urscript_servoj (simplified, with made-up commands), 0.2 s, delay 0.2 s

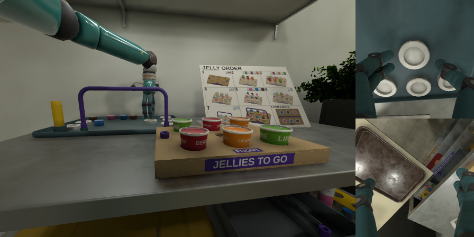R joints 150 81 -91 110 124 -98 -29, 418 -208 241, 0 0 -100, 0 100 0, 126, tips 0 -75 146, 12 74 147, -12 74 147. L joints 113 96 -96 72 -72 82 40, 509 559 48, 0 0 -100, 75 67 0, 67, tips 0 42 145, 12 -41 146, -12 -41 147. Torso joints 388. Base. Head 43 9. Camera 164 63 121, 72 67 -16, 68 -73 0
right: servoj([2.6121, 1.4101, -1.5907, 1.9231, 2.1685, -1.7188, -0.4998])
right: rq_move(0)
right: set_thumb([0.000, -0.075, 0.146])
right: set_index([0.012, 0.074, 0.147])
right: set_middle([-0.012, 0.074, 0.147])
left: servoj([1.9647, 1.6793, -1.6775, 1.2610, -1.2604, 1.4341, 0.7004])
left: rq_move(120)
left: set_thumb([0.000, 0.042, 0.145])
left: set_index([0.012, -0.041, 0.146])
left: set_middle([-0.012, -0.041, 0.147])
set_torso([0.388])
set_base([0.000, 0.000, 0.0000])
set_head([0.7506, 0.1638])

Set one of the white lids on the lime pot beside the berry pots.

left: servoj([1.9132, 1.6722, -1.6859, 1.2759, -1.2516, 1.3699, 0.7032])
left: rq_move(119)
set_base([0.000, 0.000, -0.0001])
